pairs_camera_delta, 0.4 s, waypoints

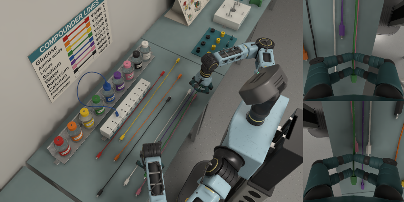R 259 -61 1523, -9 57 82, -82 -51 26, 0, tips 19 -6 109, 19 7 109, -19 9 109, -19 -9 109. L -6 302 1276, -3 49 87, 88 42 -20, 0, tips 19 6 109, 19 -8 109, -19 -9 109, -19 9 109. Base. Camera 1281, 1 -56 -83

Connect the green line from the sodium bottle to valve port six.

R: position x=-53 y=-33 z=-35 rotation rx=-4.1 ry=-6.7 rz=+18.4 thumb thumb_x=+0 thumb_y=+4 thumb_z=-3 index index_x=+0 index_y=-6 index_z=-4 middle middle_x=+0 middle_y=-6 middle_z=-4 ring ring_x=+0 ring_y=+7 ring_z=-4 | L: position x=-44 y=-53 z=-22 rotation rx=+15.3 ry=-9.4 rz=-7.1 thumb thumb_x=+0 thumb_y=-5 thumb_z=-4 index index_x=+0 index_y=+8 index_z=-6 middle middle_x=+0 middle_y=+8 middle_z=-6 ring ring_x=+0 ring_y=-8 ring_z=-5 | base forward=+0 left=+0 turn_left=+0.0
